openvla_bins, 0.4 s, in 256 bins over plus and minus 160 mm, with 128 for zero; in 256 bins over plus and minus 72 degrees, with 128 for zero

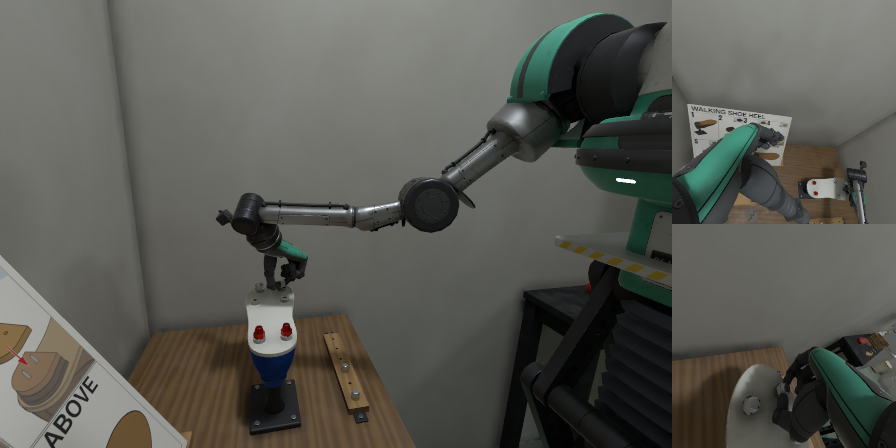R -122 148 749, -3 97 24, 57 -18 80, 5, tips 17 32 106, 18 60 108, 6 43 65, -10 41 57, -21 40 53. L -33 -202 185, -15 48 86, 86 -37 35, 96, tips 15 12 123, 21 -106 124, 4 -106 125, -13 -107 122, -28 -104 102. Base. Camera 494, 2 -97 -24

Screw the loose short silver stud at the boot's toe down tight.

129 128 127 127 117 125 19 127 120 131 127 135 131 128 128 130 128 127 129 128 127 129 128 128 128 128 128 128 255 128 128 128 128 128 128 128 128 128 128 128 128 128 128 128 128 128 128
